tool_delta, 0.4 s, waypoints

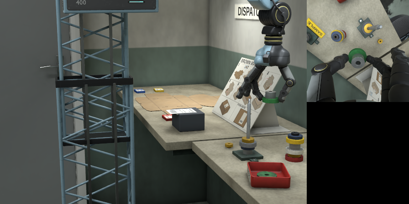R 404 306 1576, -1 100 0, -87 -1 50, 49, tips 0 -39 175, 30 101 174, 0 34 177, -30 95 176. Base. Camera 511, 0 20 98, 100 1 0

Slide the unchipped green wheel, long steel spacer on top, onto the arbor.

R575536451499500520485t500522494i500500500m500469490r500500500 B500500500
